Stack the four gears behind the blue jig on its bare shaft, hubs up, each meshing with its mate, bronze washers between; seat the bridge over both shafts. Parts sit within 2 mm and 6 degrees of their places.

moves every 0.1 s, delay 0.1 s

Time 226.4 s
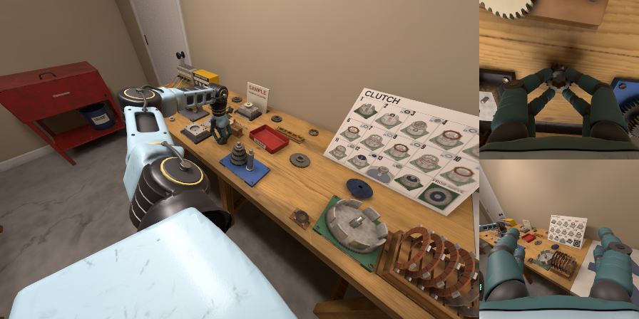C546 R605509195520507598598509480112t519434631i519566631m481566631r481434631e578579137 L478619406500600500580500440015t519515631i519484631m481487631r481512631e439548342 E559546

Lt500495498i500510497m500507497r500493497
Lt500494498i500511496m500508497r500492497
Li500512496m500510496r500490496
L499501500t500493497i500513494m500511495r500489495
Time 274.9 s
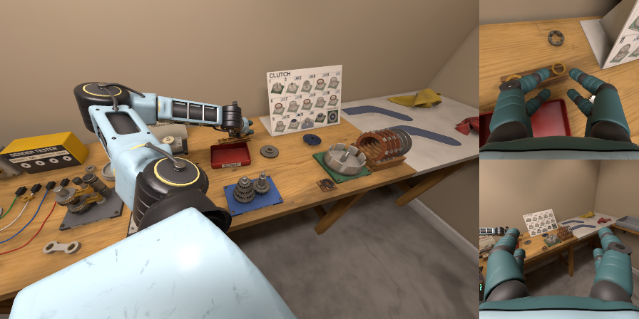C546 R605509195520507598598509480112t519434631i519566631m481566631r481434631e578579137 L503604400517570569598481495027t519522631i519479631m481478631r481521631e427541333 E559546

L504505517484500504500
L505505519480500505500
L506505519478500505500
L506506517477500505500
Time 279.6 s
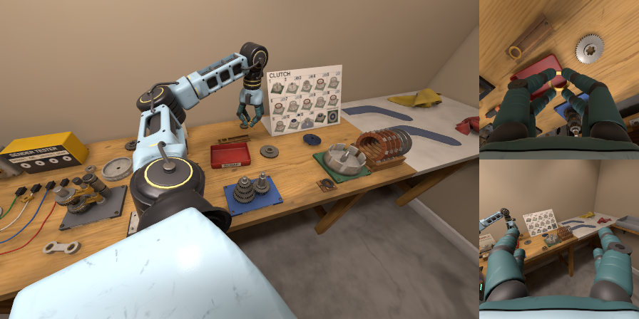C546 R605508195520507598598509480112t519434631i519566631m481566631r481434631e577579137 L511584387500600501593500462007t519511631i519488631m481488631r481512631e449550347 E559546

L507488442498523500500
L507491443498523500500
L507494443498523500500
L507497444498523501500
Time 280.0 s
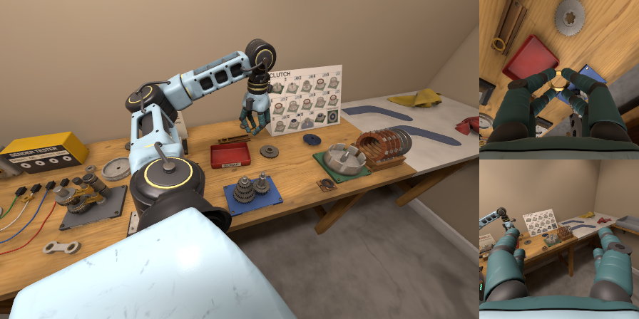C546 R605508195520507598598509480112t519434631i519566631m481566631r481434631e577579137 L514579367500600501579500439007t519511631i519488631m481488631r481512631e444548345 E559546

L507500444499523500500
L507503445499523500500
L507507447498523500500
L506511451498523500500
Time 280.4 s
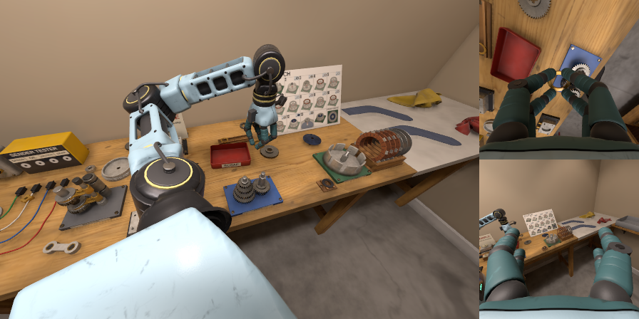C546 R605509195520507598598509480112t519434631i519566631m481566631r481434631e577579137 L516579349500600501560501420007t519511631i519488631m481488631r481512631e443548345 E559546

L505514456498523500500
L504517464499521500500
L503519473499518500500
L501520484499512500500
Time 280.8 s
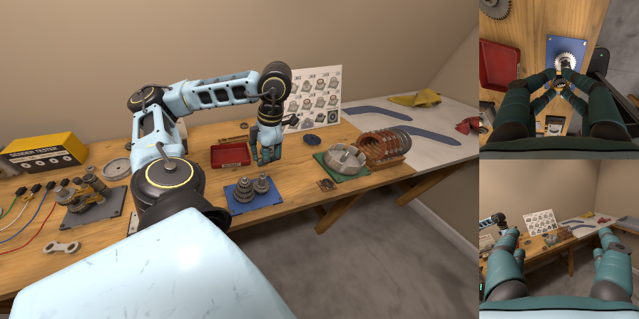C546 R605509195520507598598509480112t519434631i519566631m481566631r481434631e577579137 L518584334500600500537500407007t519511631i519488631m481488631r481512631e445548346 E559546

L500520492499507500500
L500518498
L499515499
L499509500
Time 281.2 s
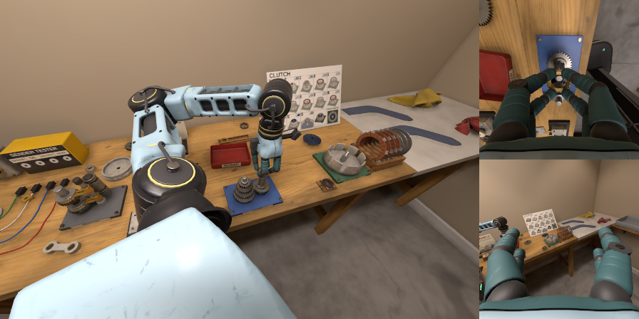C546 R605509195520507598598509480112t519434631i519566631m481566631r481434631e577579137 L519591332499600499529500404007t519511631i519488631m481488631r481512631e445549346 E559546

hold
hold
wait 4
L499501499500501500500
L500503499500501499500
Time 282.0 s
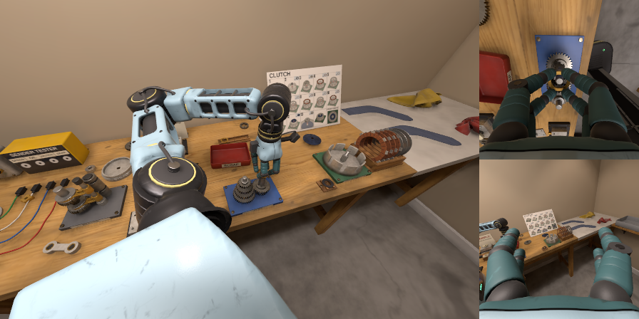C546 R605509195520507598598509480112t519434631i519566631m481566631r481434631e577579137 L519593332499600499529500404007t519511631i519488631m481488631r481512631e444549346 E559546

L500505499
L500506499
L499506499
L499507499
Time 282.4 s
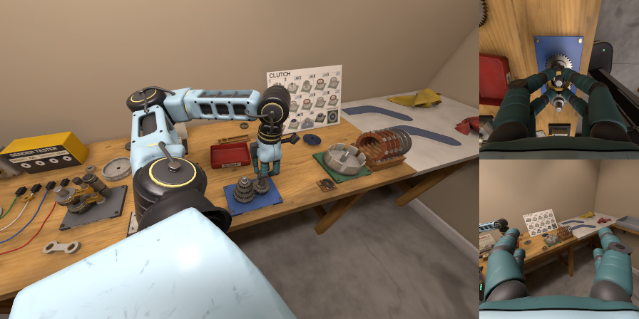C546 R605509195520507598598509480112t519434631i519566631m481566631r481434631e577579137 L519594331500600499528499404007t519511631i519488631m481488631r481512631e444549346 E559546

L499507500
L499507500
L499506500
L499506500
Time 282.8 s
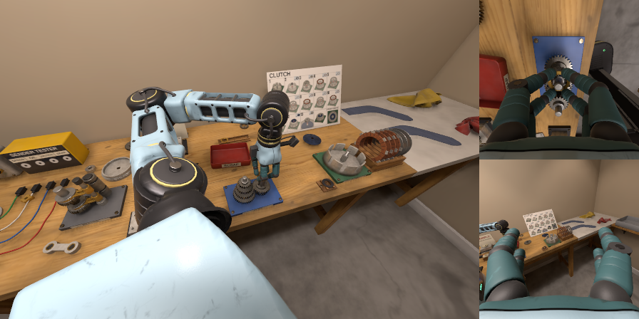C546 R605509195520507598598509480112t519434631i519566631m481566631r481434631e577579137 L519597331500600499529499404007t519511631i519488631m481488631r481512631e444549345 E559546

L499506499
L499506499
L499507499
L499507500
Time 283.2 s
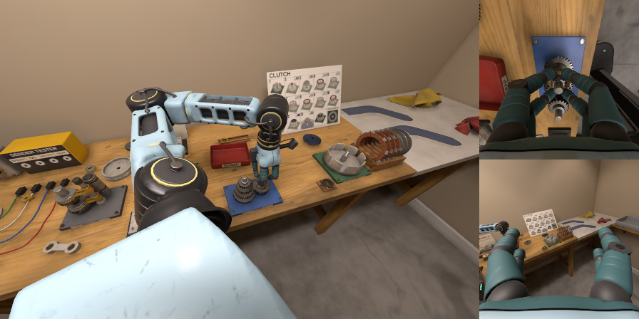C546 R605509195520507598598509480112t519434631i519566631m481566631r481434631e577579137 L519599331500600499529499404007t519511631i519488631m481488631r481512631e444549345 E559546

L499507500
L499506500
L499506500
L499506500
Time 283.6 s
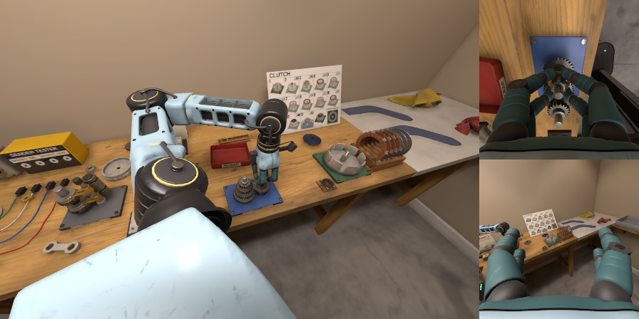C546 R605509195520507598598509480112t519434631i519566631m481566631r481434631e577579137 L519602331500600499529499404007t519511631i519488631m481488631r481512631e444549345 E559546

L499506499
L499506499
L499507499
L499507500
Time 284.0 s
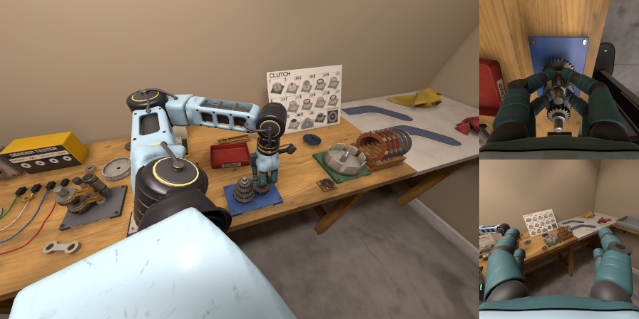C546 R605509195520507598598509480112t519434631i519566631m481566631r481434631e577579137 L519604331500600499529499404007t519511631i519488631m481488631r481512631e444550345 E559546

L499507500
L499506500
L499505499
hold
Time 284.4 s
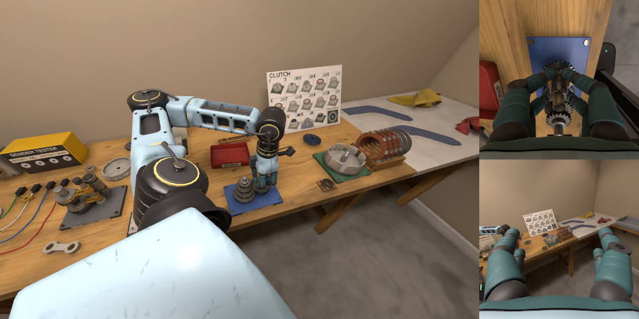C546 R605509195520507598598509480112t519434631i519566631m481566631r481434631e577579137 L519606331500600499529499404007t519511631i519488631m481488631r481512631e444550345 E559546

L499500500
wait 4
L499499499
L499498499t499495497i500511495m500510495r500490495
Lt499503499i500501498m500501498r500500498
L499497500t499510501i500492500m500492500r500509500
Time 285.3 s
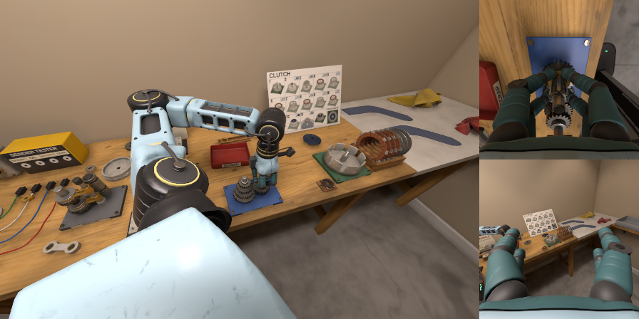C546 R605509195520507598598509480112t519434631i519566631m481566631r481434631e577579137 L519607331500600499529499404006t520510631i519488631m481488631r481512631e444550345 E559546

L499492500t499512501i500489500m500489500r500511500
L499483500i500489501m500489501
L499470499i500494500m500494500
L499460500
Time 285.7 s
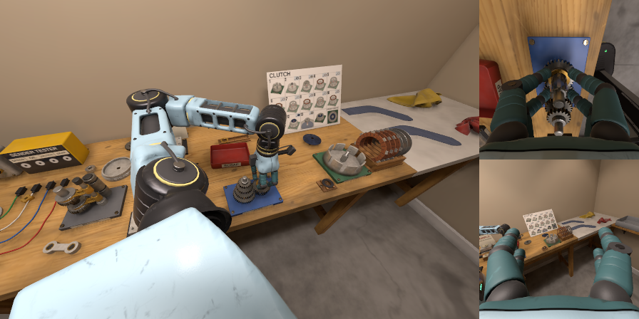C546 R605509195520507598598509480112t519434631i519566631m481566631r481434631e577579137 L519604331500600499529499404026t519521631i519479631m481480631r481521631e443549345 E559546

L498456501501500500500
L496456504502500500500
L491462511507499500500
L484468521512498500500
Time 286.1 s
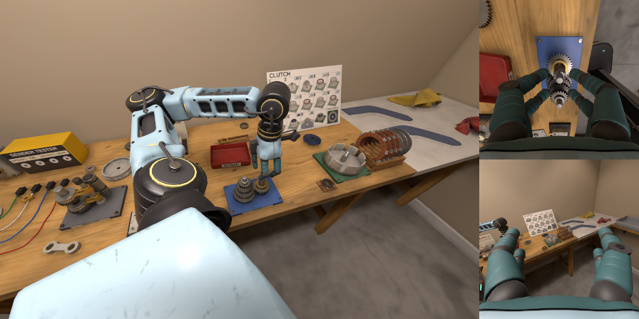C546 R605509195520507598598509480112t519434631i519566631m481566631r481434631e577579137 L519590332501600500529500404030t518523631i519477631m481477631r481523631e444548345 E559546

L477476532516497499500
L471481540518496499500
L468487544519497499500
L468490545518497499500
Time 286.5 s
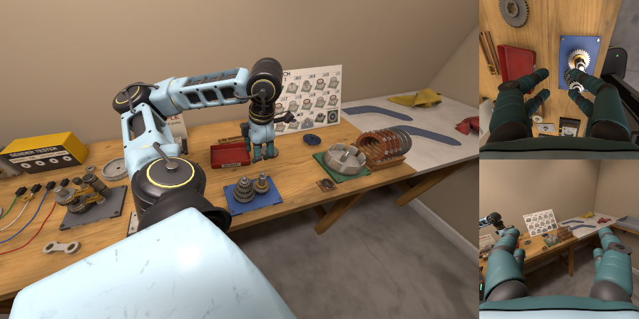C546 R605509195520507598598509480112t519434631i519566631m481566631r481434631e577579137 L512581342502599516532515406030t518523631i519477631m481477631r481523631e438545342 E559546

L472494541515498499500e469492474
L476497535511498499500e477495478
L481499526508499499500
L486499518505499500500
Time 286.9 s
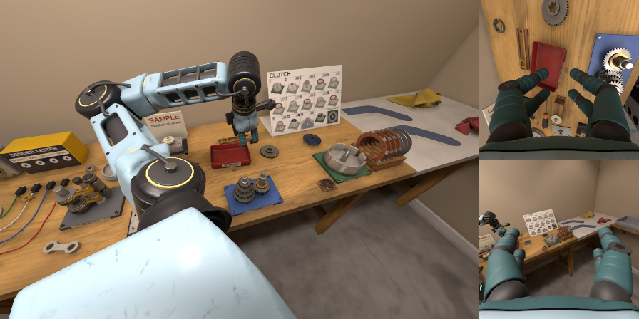C546 R605508195520507598598509480112t519434631i519566631m481566631r481434631e578579137 L503578357502594534535531411030t518523631i519477631m481477631r481523631e427542333 E559546

L492499510503500500500
hold
hold
hold
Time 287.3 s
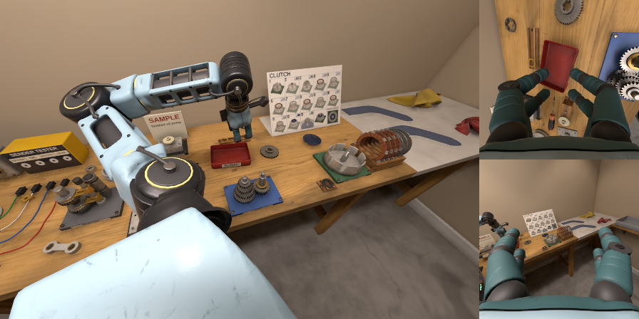C546 R605509195520507598598509480112t519434631i519566631m481566631r481434631e578579137 L499578362502593538535535413030t518523631i519477631m481477631r481523631e424541330 E559546

hold
B498501500
B492503500
B484507500
B475511500
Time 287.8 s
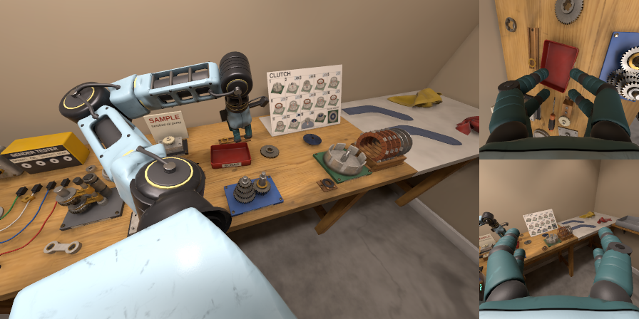C546 R605509195520507598598509480112t519434631i519566631m481566631r481434631e577579137 L499578362502592538535535413030t518523631i519477631m481477631r481523631e423541329 E559546

B467514501
B459517501
B452520501
B447522500
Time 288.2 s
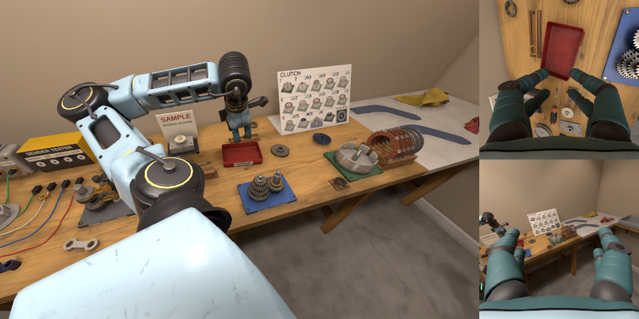C546 R604509194520507598598509480112t519434631i519566631m481566631r481434631e577579137 L499578361502592538535535413030t518523631i519477631m481477631r481523631e423541329 E559546

B442524501
B439525501
B436526501
B435527501
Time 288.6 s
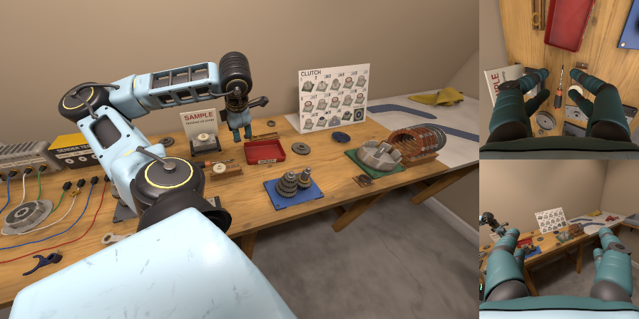C546 R605509195520507598598509480112t519434631i519566631m481566631r481434631e577579137 L499578362502592538535535413030t518523631i519477631m481477631r481523631e423541329 E559546

B435528501
B436527501
B438526500
B442524501
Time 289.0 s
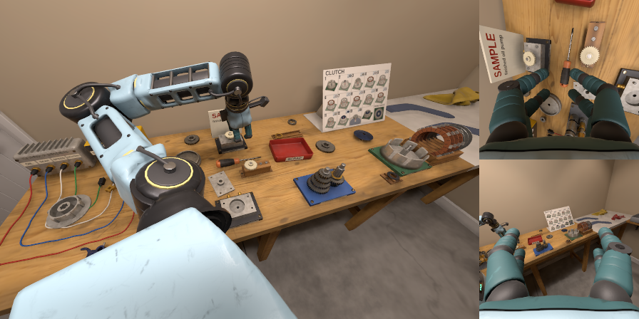C546 R605508195520507598598509480112t519434631i519566631m481566631r481434631e578579137 L499578362502592538535535413030t518523631i519477631m481477631r481523631e424541330 E559546

B447522501
L501500500 B452520501
B458518500
B466514500
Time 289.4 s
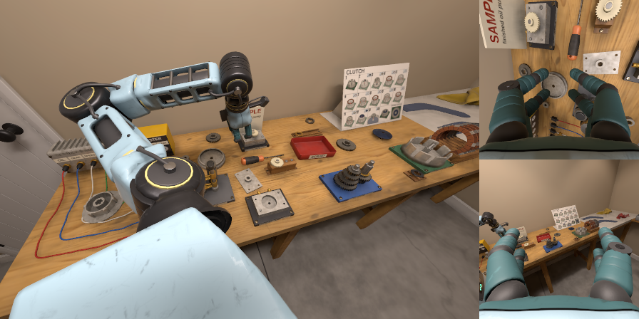C546 R605508195520507598598509480112t519434631i519566631m481566631r481434631e578579137 L500578362503592538535535413030t518523631i519477631m481477631r481523631e424541330 E559546

B474511500
B482507501
B490504500
hold
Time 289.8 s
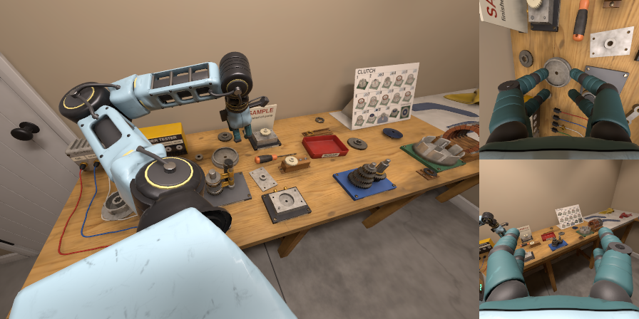C546 R605508195520507598598509480112t519434631i519566631m481566631r481434631e579579137 L500578362503592538535535413030t518523631i519477631m481477631r481523631e425541330 E559546

hold
hold
hold
hold
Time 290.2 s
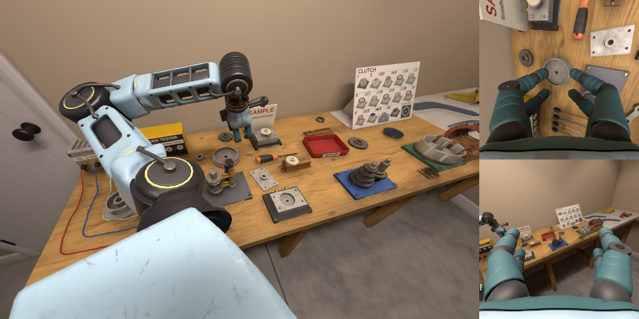C546 R605509195520507598598509480112t519434631i519566631m481566631r481434631e577579137 L499578362502592538535535413030t518523631i519477631m481477631r481523631e423541330 E559546

hold
hold
hold
L495500506501500500500
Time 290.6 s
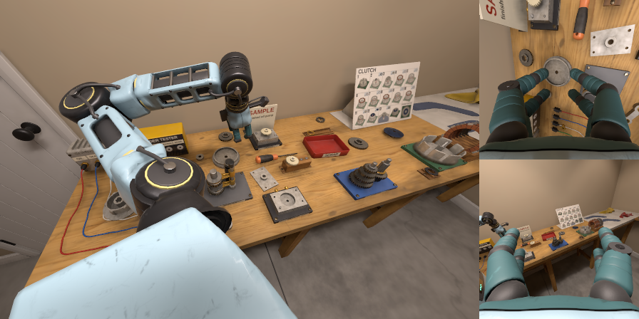C546 R605508195520507598598509480112t519434631i519566631m481566631r481434631e578579137 L499578362502592538535535413030t518523631i519477631m481477631r481523631e424541330 E559546

L489500514503500500500
L481502525506499499500
L475504534510498499500
L470508542513498498500
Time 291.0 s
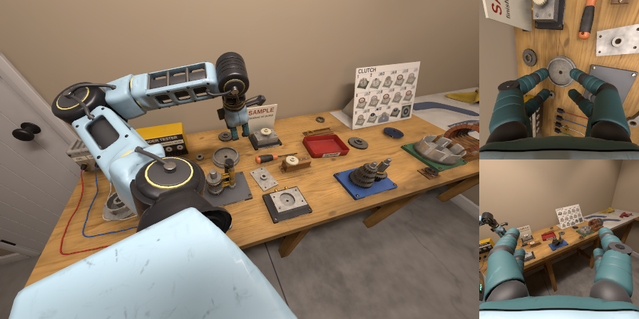C546 R605509195520507598598509480112t519434631i519566631m481566631r481434631e577579137 L497578366502591541535537414030t518523631i519477631m481477631r481523631e421540327 E559546

L467512546517498498500e482497472
L467518546518497497500
L470523541519497497500
L476528532517498498500
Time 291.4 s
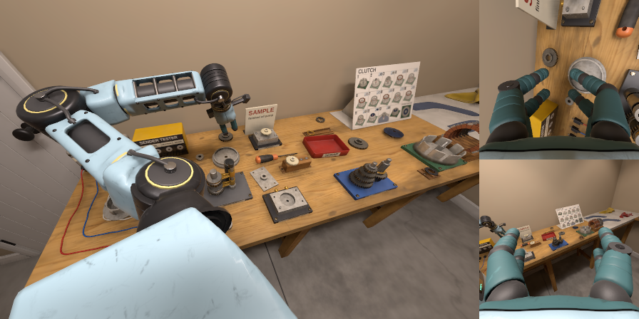C546 R605509195520507598598509480112t519434631i519566631m481566631r481434631e578579137 L486582382503583556539550423030t518523631i519477631m481477631r481523631e416539318 E559546

L483529522514499498500
L490526512510499499500
L495521505506499499500
L498513501
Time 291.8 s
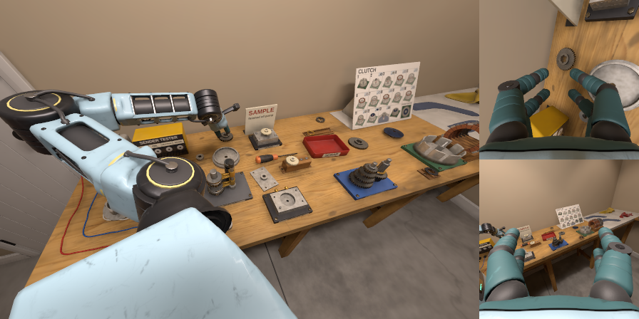C546 R605509195520507598598509480112t519434631i519566631m481566631r481434631e578579137 L480591391503572569542562433030t518523631i519477631m481477631r481523631e414538314 E559546

hold
hold
L500500500
hold
L500500501
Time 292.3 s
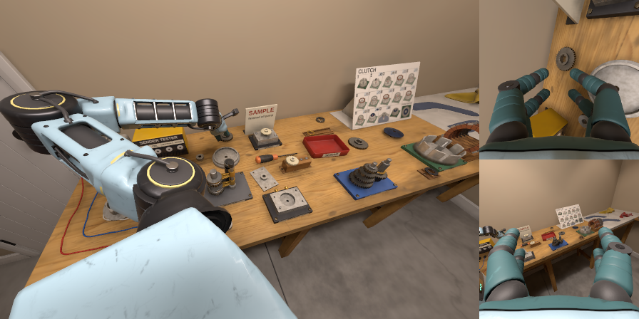C546 R605509195520507598598509480112t519434631i519566631m481566631r481434631e578579137 L479595392503571571543563435030t518523631i519477631m481477631r481523631e414538314 E559546

L500502506498500500500
L501505513494501500500e505505511
L502508521489501501500
L503510527484501501500
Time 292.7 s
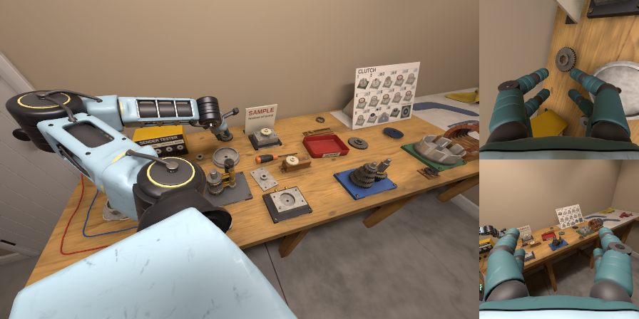C546 R605509195520507598598509480112t519434631i519566631m481566631r481434631e578579137 L480596394503573568542561432030t518523631i519477631m481477631r481523631e415539316 E559546

L503512530480500501500
L504514530477500501500
L504515528476500501500
L504515526476501501500
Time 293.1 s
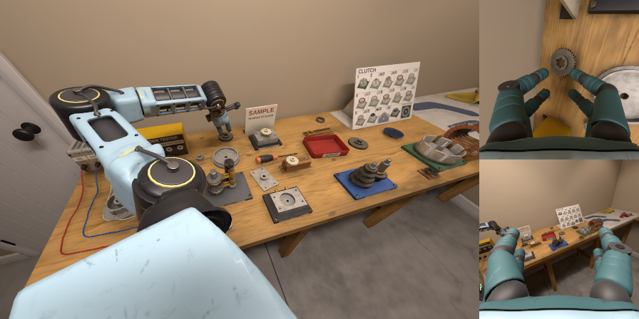C546 R605509195520507598598509480112t519434631i519566631m481566631r481434631e578579137 L481601404502588548541543420030t518523631i519477631m481477631r481523631e421541326 E559546

L503516523477501501500
L502518521477501501500
L502520518478500501500
L501521515479500501500
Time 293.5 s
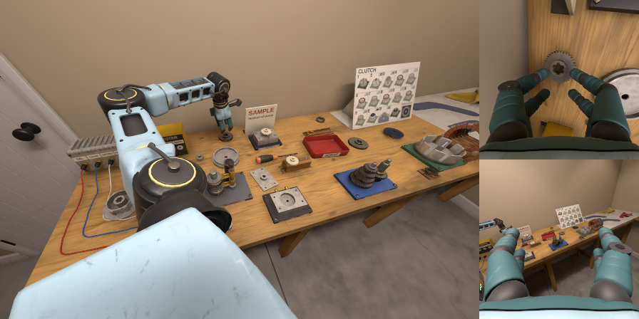C546 R605509195520507598598509480112t519434631i519566631m481566631r481434631e578579137 L482606411502597525540522411030t518523631i519477631m481477631r481523631e433546338 E559546

L501523510484500501500
L500523506488500501500
L499521502
L498517500
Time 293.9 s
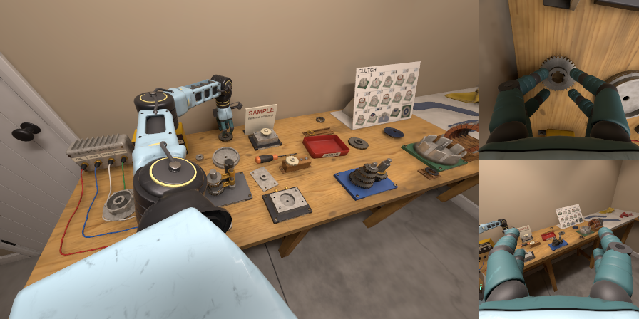C546 R605509195520507598598509480112t519434631i519566631m481566631r481434631e577579136 L482615415501600501539501408030t518523631i519477631m481477631r481523631e446552346 E559546

L498511499500500500500
hold
hold
hold
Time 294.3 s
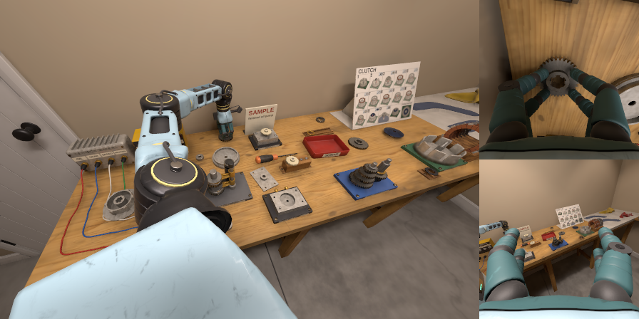C546 R605509195520507598598509480112t519434631i519566631m481566631r481434631e578579137 L482619415501600500539500408030t518523631i519477631m481477631r481523631e448553347 E559546

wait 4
L499500500500500501500t500495500i500505500m500504500r500496500
L499500501
L500500501t500495500m500504500r500496500
Lt500495500i500505500m500504500r500496500
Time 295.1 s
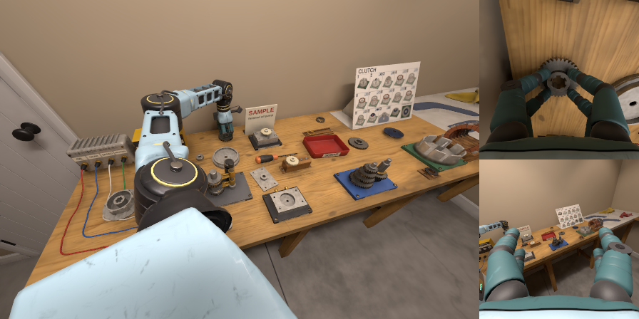C546 R605509195520507598598509480112t519434631i519566631m481566631r481434631e578579137 L482619415500600500539500408022t518519631i519481631m481480631r481520631e448553347 E559546

L499499500500500500500t500495500i500505500m500504500r500496500
Lt500495500m500501500r500496500
Lt500499500i500501500r500499500
Lt500495497i500507497m500508497r500493497
Lt500495497i500508497m500509497r500493497
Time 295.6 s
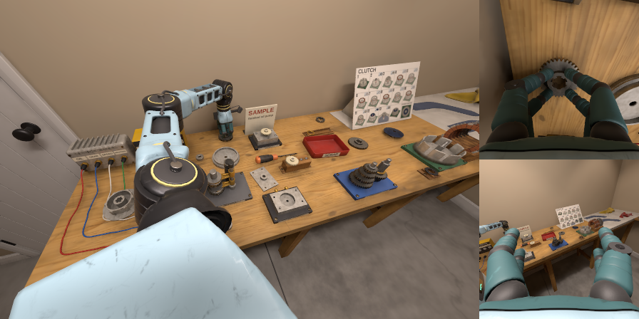C546 R605509195520507598598509480112t519434631i519566631m481566631r481434631e577579137 L482619416500600500539500408015t519515632i519484631m481482631r481517631e449553347 E559546

Lt500494498i500509497m500509498r500492498
Lt500495499i500507498m500507498r500493498
Lt500495499i500507498m500507498r500493498
Lt500494498i500508497m500508497r500492497
Li500510496m500510497r500491497
Lt500493497i500511495m500511496r500489496
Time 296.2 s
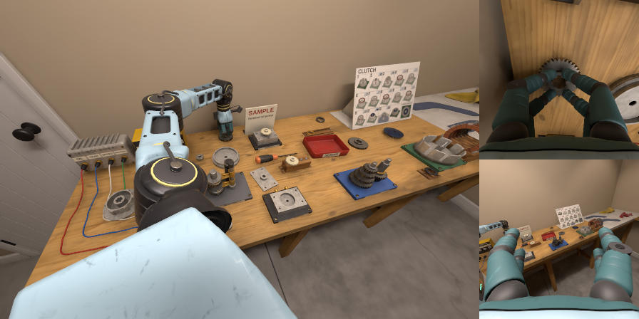C546 R605509195520507598598509480112t519434631i519566631m481566631r481434631e577579137 L482619416500600500539500408006t519511630i519488630m481487630r481513630e449553347 E559546

L499500499i500512495m500512495r500488495
L499493499t499492496i500513494m500513494r500487494
L500483499t499491496i500515493m500514493r500485493
L501467496m500515493r500484493
L504454490500501500500
L508445479t499492497i500514494m500514494r500486494
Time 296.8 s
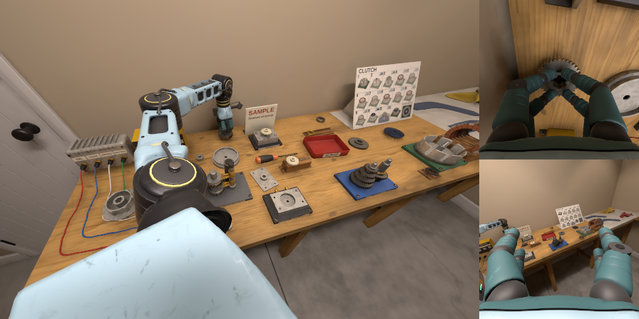C546 R605508195520507598598509480112t519434631i519566631m481566631r481434631e578579136 L482613415500600500539500408005t520510629i519489630m481487630r481513630e448552346 E559546

L513442470500502500500t499491496i500516493m500515493r500484493
L518447460500502500500
L522454453500503500500
L524462447499503500500
